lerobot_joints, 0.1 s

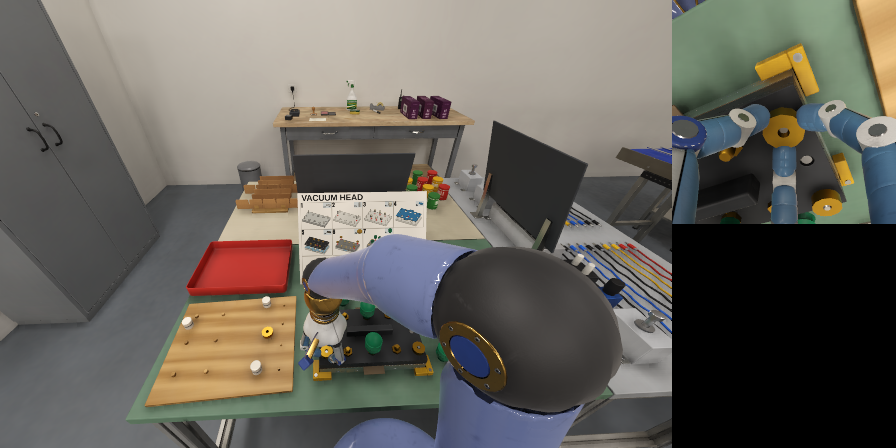R joints -18 5 11 129 -2 46 -6, 345 154 66, 0 0 -100, 81 58 0, 23, tips 0 -20 146, 17 9 146, -17 10 146. Torso joints 444. Base. Head -3 36. Camera 27 147 664, 81 -4 -58, -5 -100 0
{"j1.pos": -17.8, "j2.pos": 5.1, "j3.pos": 11.1, "j4.pos": 129.0, "j5.pos": -1.7, "j6.pos": 45.8, "j7.pos": -5.7, "grip.pos": 16, "thumb_x.pos": 0.0, "thumb_y.pos": -19.9, "thumb_z.pos": 145.9, "index_x.pos": 17.0, "index_y.pos": 8.9, "index_z.pos": 145.6, "middle_x.pos": -16.7, "middle_y.pos": 10.0, "middle_z.pos": 145.6, "t1.pos": 443.6, "forward.pos": 0.0, "left.pos": 0.0, "turn_left.pos": 0.0, "pan.pos": -2.9, "tilt.pos": 35.7}

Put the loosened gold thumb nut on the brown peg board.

{"j1.pos": -15.8, "j2.pos": 5.2, "j3.pos": 13.0, "j4.pos": 128.9, "j5.pos": -1.8, "j6.pos": 45.9, "j7.pos": -34.8, "grip.pos": 6, "thumb_x.pos": 0.0, "thumb_y.pos": -8.5, "thumb_z.pos": 140.8, "index_x.pos": 2.9, "index_y.pos": 1.7, "index_z.pos": 138.2, "middle_x.pos": -3.1, "middle_y.pos": 2.0, "middle_z.pos": 138.0, "t1.pos": 443.7, "forward.pos": 0.1, "left.pos": 0.0, "turn_left.pos": 0.0, "pan.pos": -2.9, "tilt.pos": 35.7}
